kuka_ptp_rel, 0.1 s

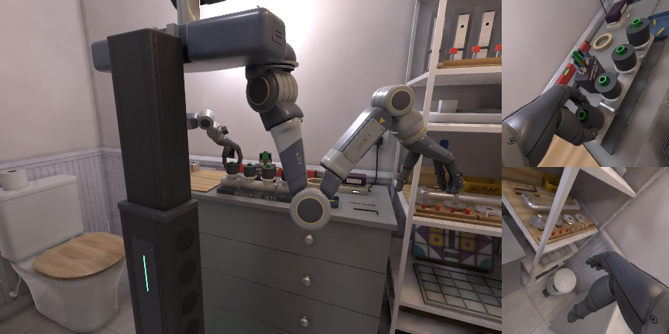R joints 103 29 -30 118 22 -105 1, 209 -565 188, 0 1 -100, 50 -87 -1, 96, tips 15 -12 123, 21 106 124, 4 106 125, -13 107 122, -28 104 102. L joints 62 64 -100 122 40 -66 40, 416 132 123, -1 1 -100, -91 41 1, 45, tips 17 -16 125, 24 -76 126, 6 -76 125, -10 -40 61, -21 -40 56. Torso joints 681. Base. Camera -524 -485 388, 85 47 -24, 48 -88 -1

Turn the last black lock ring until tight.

L: PTP_REL {A1 0.06, A2 3.08, A3 -0.25, A4 -2.79, A5 10.56, A6 4.56, A7 -13.30}
L: GRIP(30.2)
L: SET_ring({ring_x 0.0, ring_y 0.0, ring_z -0.9})
L: SET_little({little_x -0.2, little_y -1.2, little_z -0.6})
